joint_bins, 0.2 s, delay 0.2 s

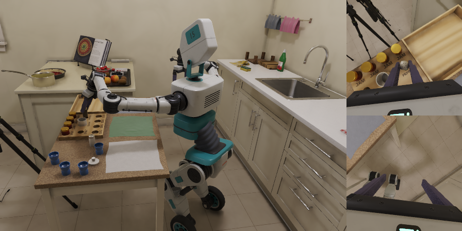R joints 98 56 -66 116 -71 115 -114, 362 -250 140, 0 0 -100, 0 -100 0, 128. L joints 99 58 -87 84 -107 83 50, 608 432 82, 41 18 -89, 41 -91 0, 31. Torso joints 205. Base. Camera -699 1171 744, 56 -71 -44, -77 -63 4

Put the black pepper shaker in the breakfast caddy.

128 128 128 128 128 128 128 255 127 129 128 129 128 127 129 55 128 128 128 128
